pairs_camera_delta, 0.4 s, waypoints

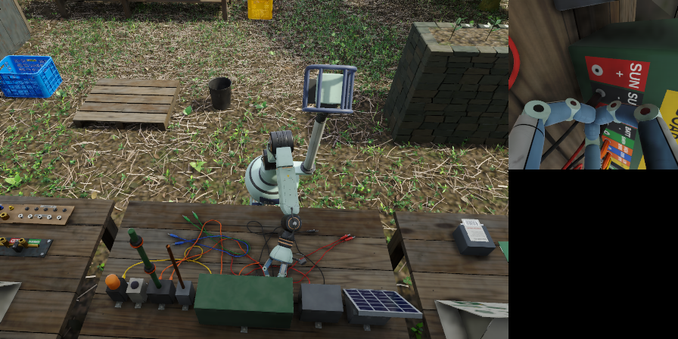R 81 460 1359, -29 94 -15, -62 -31 -72, 0, tips 0 -5 130, 2 6 132, -11 5 133. Base. Camera 1359, 0 -67 -74

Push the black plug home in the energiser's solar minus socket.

position x=-2 y=+14 z=-9 rotation rx=+0.1 ry=-0.1 rz=+0.0 grip=+1 thumb thumb_x=+0 thumb_y=+8 thumb_z=-4 index index_x=-11 index_y=-11 index_z=-11 middle middle_x=+17 middle_y=-9 middle_z=-13 | base forward=+0 left=+0 turn_left=+0.0
